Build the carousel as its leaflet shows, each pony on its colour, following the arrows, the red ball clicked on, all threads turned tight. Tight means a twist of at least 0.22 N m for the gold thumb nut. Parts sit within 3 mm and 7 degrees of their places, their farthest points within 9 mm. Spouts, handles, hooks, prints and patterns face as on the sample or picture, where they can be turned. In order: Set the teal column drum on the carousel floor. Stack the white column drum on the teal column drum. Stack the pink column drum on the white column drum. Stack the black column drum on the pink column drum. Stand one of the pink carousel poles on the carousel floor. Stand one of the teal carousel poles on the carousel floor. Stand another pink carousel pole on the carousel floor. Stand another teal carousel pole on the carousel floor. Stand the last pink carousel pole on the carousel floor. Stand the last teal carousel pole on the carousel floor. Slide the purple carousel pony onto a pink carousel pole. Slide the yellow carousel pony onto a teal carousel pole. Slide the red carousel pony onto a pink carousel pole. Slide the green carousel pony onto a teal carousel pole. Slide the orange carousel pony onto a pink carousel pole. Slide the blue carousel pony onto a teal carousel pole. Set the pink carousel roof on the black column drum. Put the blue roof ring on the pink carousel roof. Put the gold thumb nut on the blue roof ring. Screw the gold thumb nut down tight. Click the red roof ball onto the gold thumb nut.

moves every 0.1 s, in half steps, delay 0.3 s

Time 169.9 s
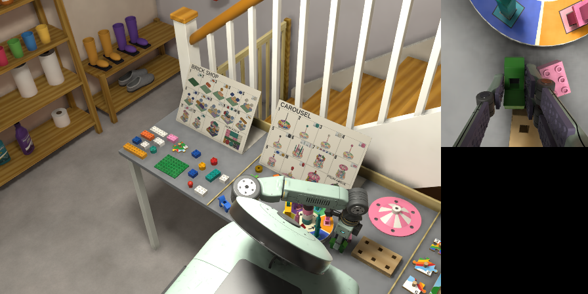C542 R582847505488599508557500582024e499776505

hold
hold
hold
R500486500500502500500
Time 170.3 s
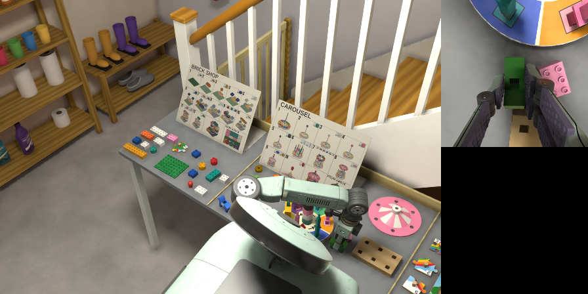C542 R582847505488599508557500582023e499776505

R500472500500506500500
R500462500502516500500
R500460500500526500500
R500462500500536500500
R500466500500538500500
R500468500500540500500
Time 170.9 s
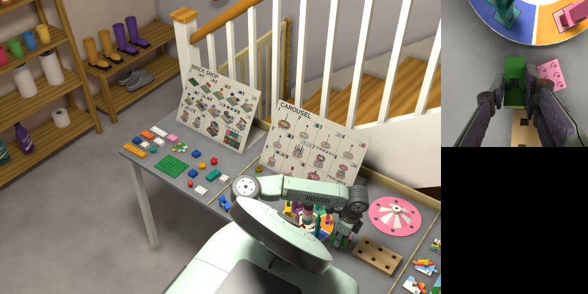C542 R582842505489599510563499577024e498774504

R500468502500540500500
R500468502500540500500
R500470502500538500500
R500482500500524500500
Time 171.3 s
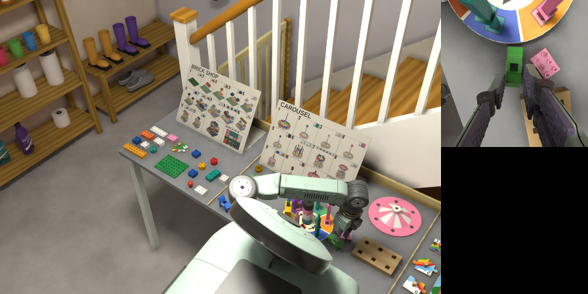C542 R582834505492599512582500557019e496773503

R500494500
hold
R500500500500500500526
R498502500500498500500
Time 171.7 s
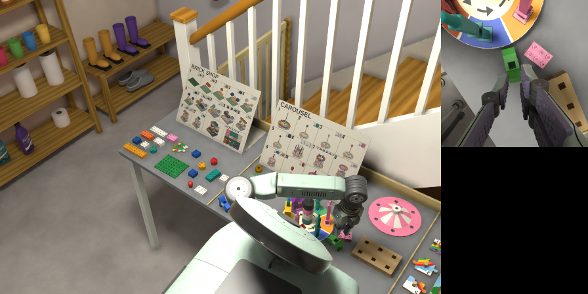C542 R582829505495599513593499538016e495773502

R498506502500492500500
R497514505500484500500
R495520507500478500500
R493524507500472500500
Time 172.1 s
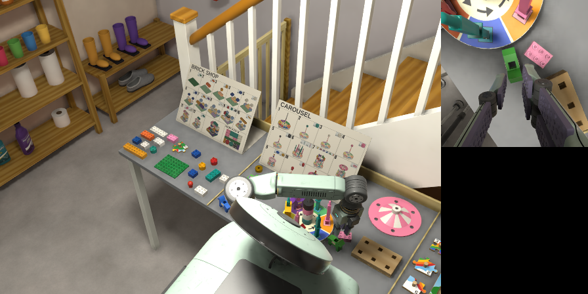C542 R582830506495599513592499540028e495773502

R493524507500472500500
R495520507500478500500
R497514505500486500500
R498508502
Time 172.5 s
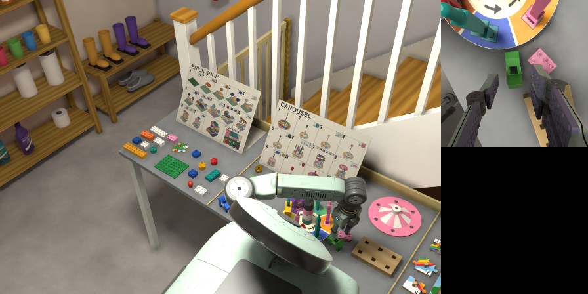C542 R581834507493599512583500556042e495773502

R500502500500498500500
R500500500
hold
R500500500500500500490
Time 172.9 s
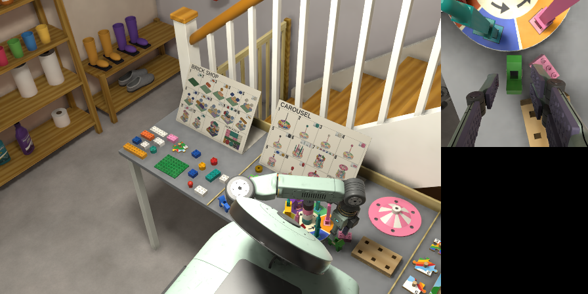C542 R580836508492599511579500561042e495774502

R500508500
R500520500
R500536500
R500548498
R500546500
R500530500
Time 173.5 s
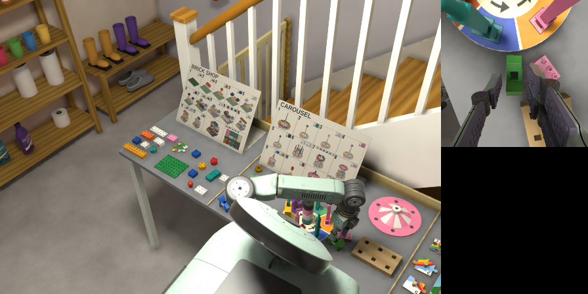C542 R580839508492599511579500561032e495775503

R500514500
hold
R500502500
R500500500500500500484
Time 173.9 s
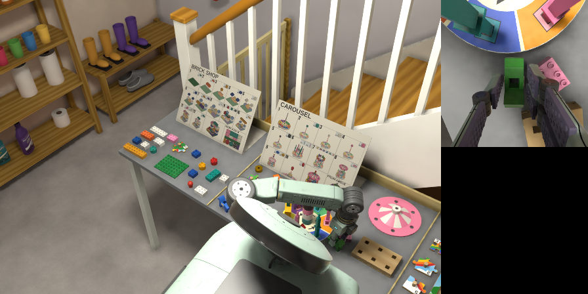C542 R580847508492599511579500561032e495778504

hold
hold
hold
hold
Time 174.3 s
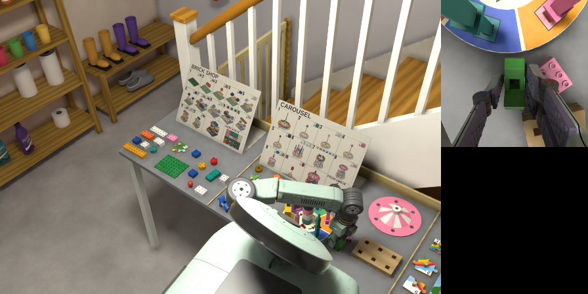C542 R580847508492599511579500561026e495778504

hold
hold
hold
R500486500500502500500
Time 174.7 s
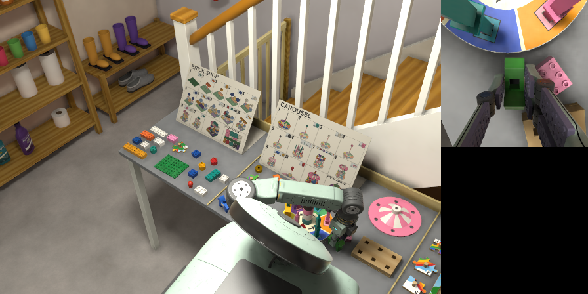C542 R580847508492599511579500561024e495778504

R500472500500504500500
R500462500500514500500
R500460500500526502490
R500462500500534502500e491500498
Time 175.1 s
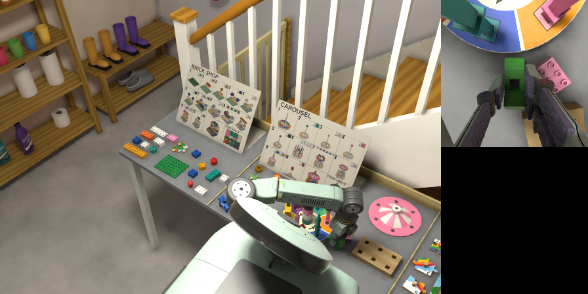C542 R580845508492599511580500560023e495777504

R500462500498540500500
R500464502498542500500
R500466502500540500500
R500466502500540500500
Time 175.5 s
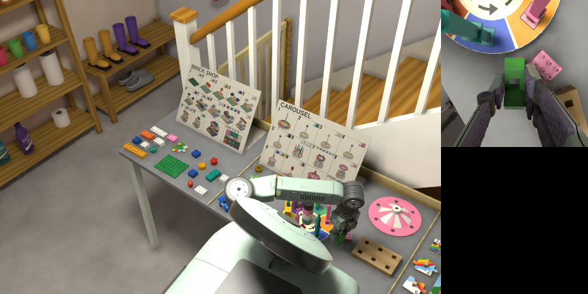C542 R580836507494599513592500540023e493776503

R500466502500540500500
R500466502500540500500
R498466502500540500500
R499466504500540500500
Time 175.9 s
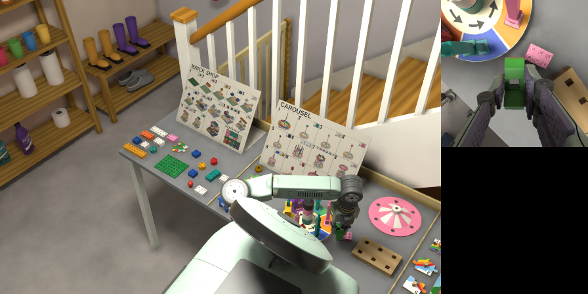C542 R580829508498599514599500512023e491776502

R499466506500540500500
R499466506500540500500
R497466507500540500500
R498466509500540500500
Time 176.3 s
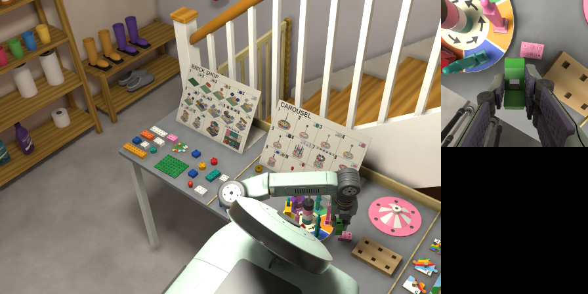C542 R580821509503599514598500479023e490777502

R498468511500540500500
R498468511500540500500e494490493
R497468513500540502500e492482489
R495470515500540502500e497490495
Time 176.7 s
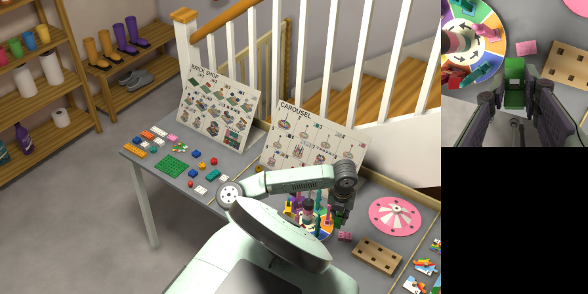C542 R580815510506599512589500455023e489779502

R495472517500540500500
R496474519500540500500e498504500
R494474522500540500500e494486491
R493476526500540500500e494488493
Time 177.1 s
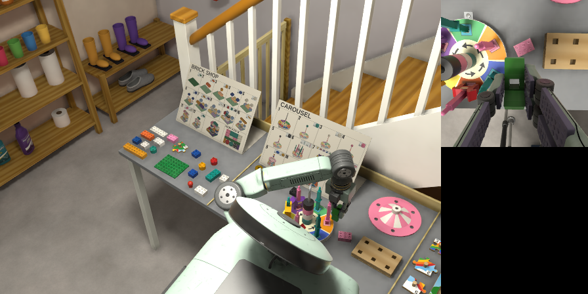C542 R579808514509599510573500431023e488777501

R493480526500540500500
R493484528500540500500e501506504
R492488530500540500500e497490495
R490490531500540500500e499492496
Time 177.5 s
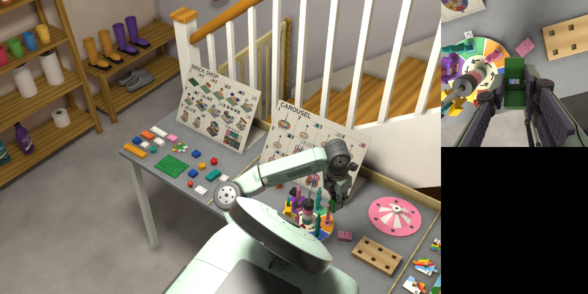C542 R577803519512599507550500413023e487776500

R490492533502540500500
R490496533502540500500e505508505
R490500533500540500500e502492498
R490500533500540500500e504492499
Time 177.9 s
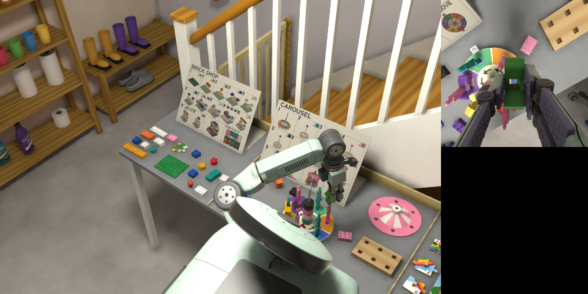C542 R576801525513599503523500403023e488776500

R490500533500540500500
R491502535502542500500e510508508
R490504533502540500500e509494502
R490502533500540500500e508490500
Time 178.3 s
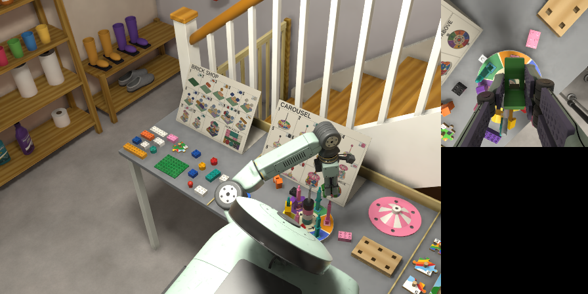C542 R574801532514599499494500400023e489776501

R490502533500540500500e514502507
R490506533500542500500e514506509
R490510533502540500500e511496504
R490512531502538502500e511492502
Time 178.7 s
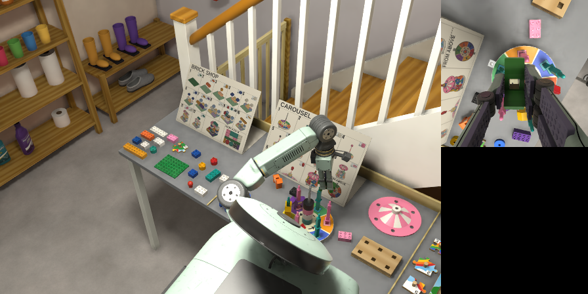C542 R572802539513599495465500406023e491776502

R490514531502534502500
R493520526500524500500
R495524517500514500500
R498516509
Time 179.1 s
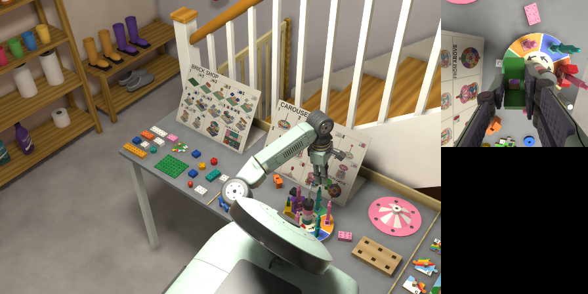C542 R569804545511599492441500419023e493776503

hold
hold
hold
R498508498498500498500e495498497
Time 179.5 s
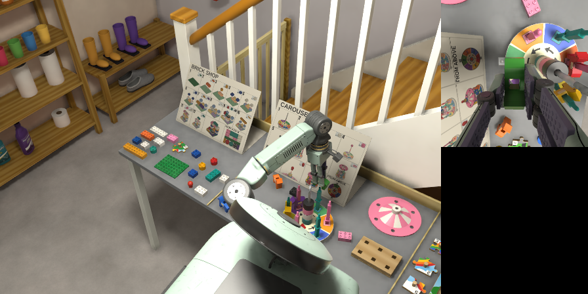C542 R569807548510599491436500423023e494778504

R498518498e491496494
R498524500e491494494
R500526500e491498496
R500528500e491504498
R500528500
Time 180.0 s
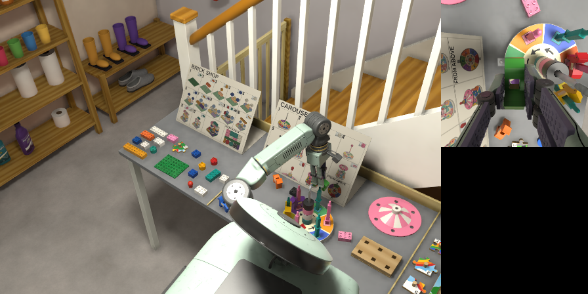C542 R569810548511599490436500423023e492777503

R500528500
R500530500
R500540500
R500550500
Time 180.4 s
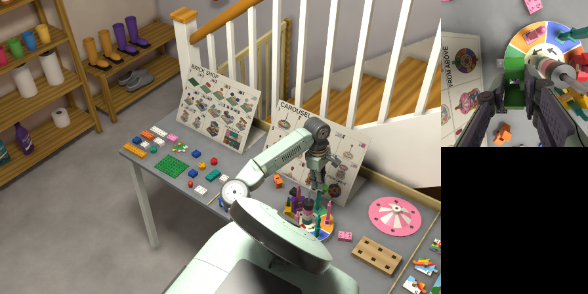C542 R569816548511599490436500423023e491779503

R500552500
R500548500
R500534500
R500522500
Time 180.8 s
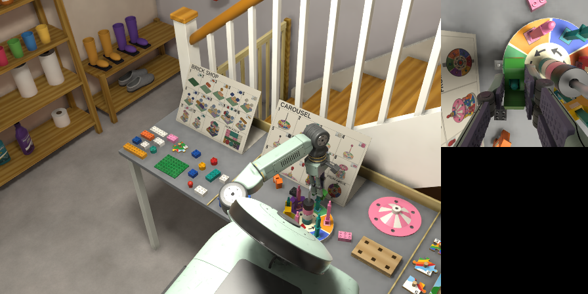C542 R569825548511599490436500423023e489784503

R500510500
hold
R500502500
hold
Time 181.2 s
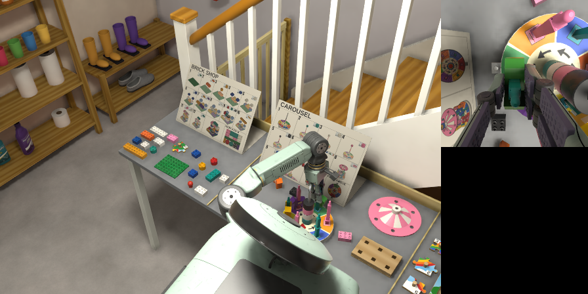C542 R569831548511599490436500423023e488786504

R500502500500500500513
hold
hold
hold
hold
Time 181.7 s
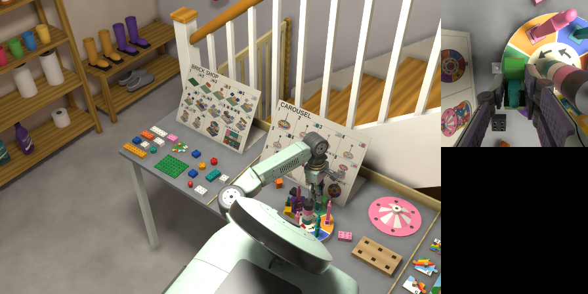C542 R569831548511599491436500423027e488787504

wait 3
R500488500
R500472500
R500446500
R496426503500504500505
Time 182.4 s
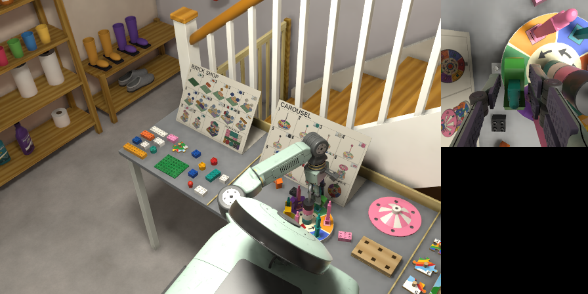C542 R569831548511599491436500423037e488786504

R492418510500510502500
R484424520503516504500
R472440532503520504500
R460460545503522504500
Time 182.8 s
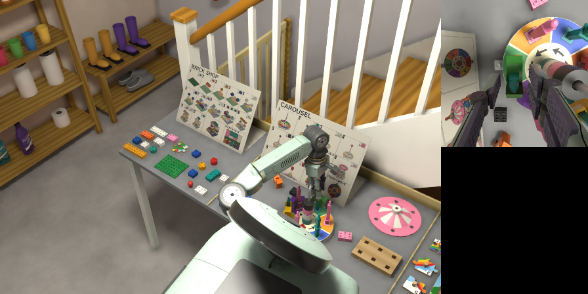C542 R568817548510599491434500425042e491780503

R449484559505524503500
R439504572505526503500
R434524577505526505500
R434536577507528505500
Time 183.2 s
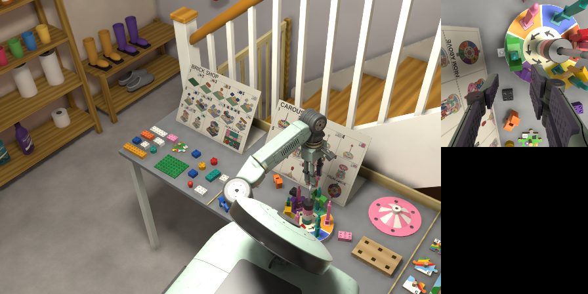C542 R560807557507599492423500437042e495776503

R437546574507528505500
R437552572507528505500
R443562569507528503500
R447570562509528502500
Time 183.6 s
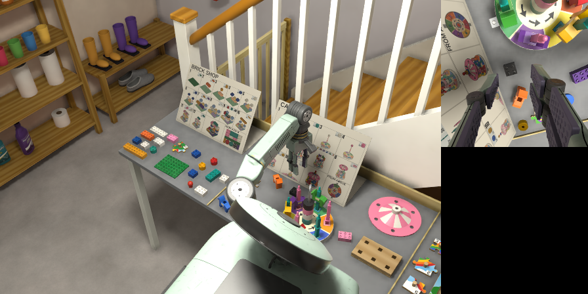C542 R548812571503600494413500451042e497780505

R459576547509526502500
R472574534507520503500
R487558519504512501500
R495540507
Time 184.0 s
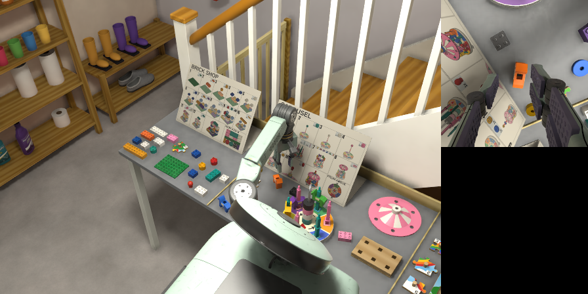C542 R537825585501600497405500469042e497786507

R498518502
R500506500
hold
hold
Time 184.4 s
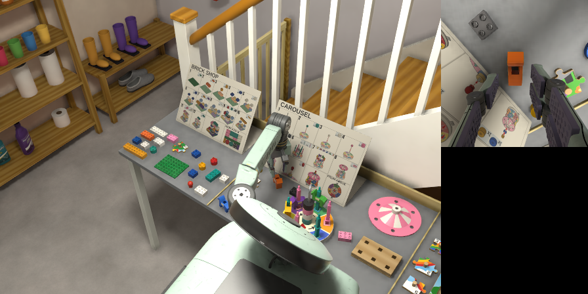C542 R534836588500600499403500477042e496791508

R498510500
R498522500500502500500
R498540498
R500548498500500500492
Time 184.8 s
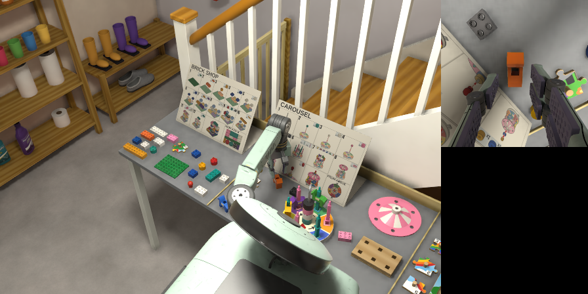C542 R534837588500600500403500477042e495791508

R500542500
R500528500
R500512500
R500504500
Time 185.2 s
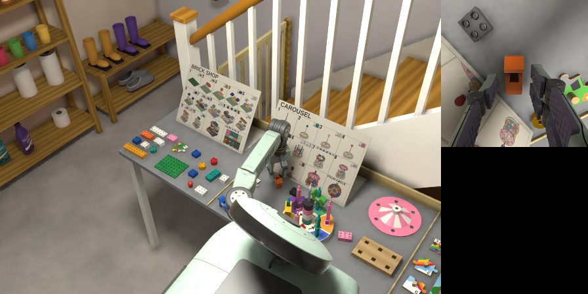C542 R534845588500600500403500477039e494795508

hold
R500500500500500500482
hold
hold
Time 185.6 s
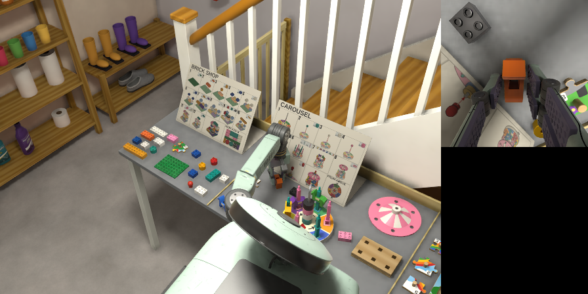C542 R534847588500600500403500477034e493796508

hold
hold
hold
hold
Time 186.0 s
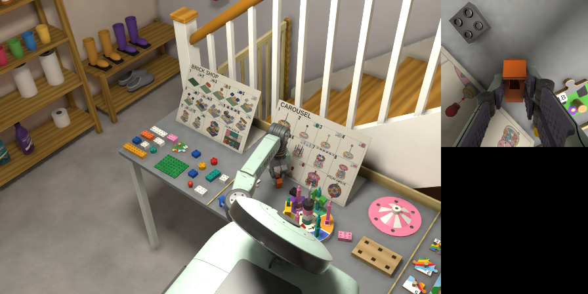C542 R534847588500600500403500477024e493796508

hold
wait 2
R502486500
R502470498500498500500
R505454495502488500500
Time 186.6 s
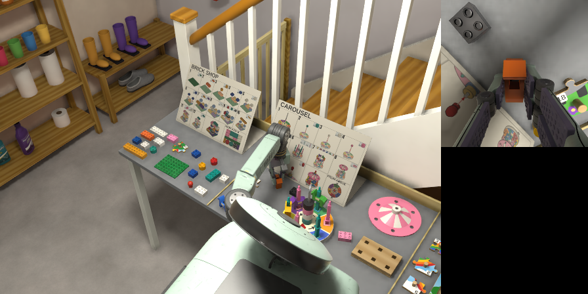C542 R534847588500600500403500477023e493796508

R506448491500476500500
R511448485500466500500
R513452481500462500500
R516456478500460500500
